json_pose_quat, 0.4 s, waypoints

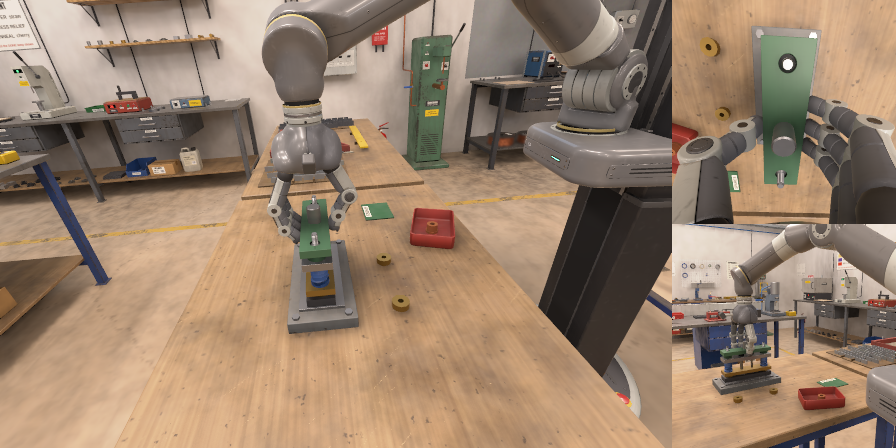R 687 315 996, 1 0 -100, 99 15 1, 45, tips 0 -35 175, 30 33 178, 0 33 178, -30 33 178. Camera 591 803 1261, 10 -87 -48, -99 -8 -7
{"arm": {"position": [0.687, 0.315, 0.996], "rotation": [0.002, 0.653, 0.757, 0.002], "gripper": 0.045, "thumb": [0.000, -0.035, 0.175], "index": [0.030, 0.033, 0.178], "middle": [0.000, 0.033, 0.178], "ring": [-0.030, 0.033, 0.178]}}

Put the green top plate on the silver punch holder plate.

{"arm": {"position": [0.685, 0.314, 0.997], "rotation": [0.001, 0.653, 0.757, 0.001], "gripper": 0.054, "thumb": [0.000, -0.039, 0.176], "index": [0.030, 0.038, 0.178], "middle": [0.000, 0.038, 0.178], "ring": [-0.030, 0.038, 0.178]}}
